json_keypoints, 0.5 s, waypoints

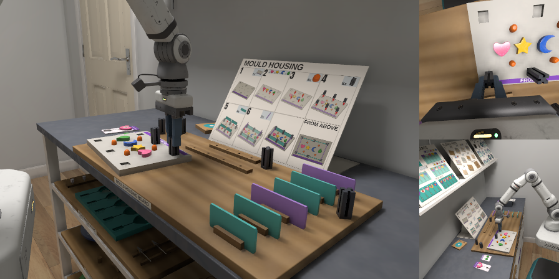R 489 233 73, 0 0 -100, -16 99 0, 19. Camera 241 -497 305, 41 86 -29, 90 -43 2
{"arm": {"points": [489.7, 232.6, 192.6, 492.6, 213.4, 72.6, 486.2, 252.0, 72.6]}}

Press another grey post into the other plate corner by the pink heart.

{"arm": {"points": [489.6, 232.7, 198.8, 494.1, 206.1, 78.7, 485.2, 259.5, 78.8]}}
